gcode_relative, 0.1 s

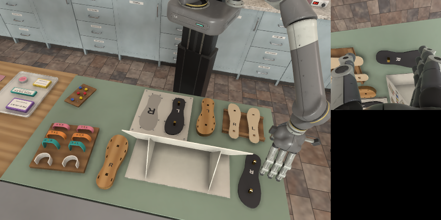R 406 599 95, 0 -1 -100, 98 21 -1, 152, tips 0 -92 176, 30 91 178, 0 91 178, -30 90 178. Base. Camera 1043 448 847, -58 -33 -75, -54 84 6

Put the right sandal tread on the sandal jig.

G91 G1 X21.4 Y-4.5 Z-3.3
